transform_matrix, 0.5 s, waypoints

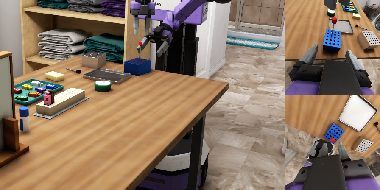R 547 -8 177, 0 0 -100, 50 -87 0, 35. L 463 7 79, 81 -25 -53, -30 -96 0, 94. Camera 2225 525 524, -90 -28 -33, -31 95 5
right matrix: 0.865 0.502 0.002 0.547 0.502 -0.865 -0.003 -0.008 0.000 0.003 -1.000 0.177; gripper: 0.035
left matrix: 0.503 -0.295 0.812 0.463 -0.157 -0.955 -0.250 0.007 0.850 -0.002 -0.527 0.079; gripper: 0.094

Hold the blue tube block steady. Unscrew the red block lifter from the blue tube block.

right matrix: 0.865 0.501 0.003 0.547 0.501 -0.865 -0.002 -0.008 0.001 0.003 -1.000 0.153
left matrix: 0.503 -0.296 0.812 0.487 -0.157 -0.955 -0.250 0.000 0.850 -0.002 -0.527 0.062
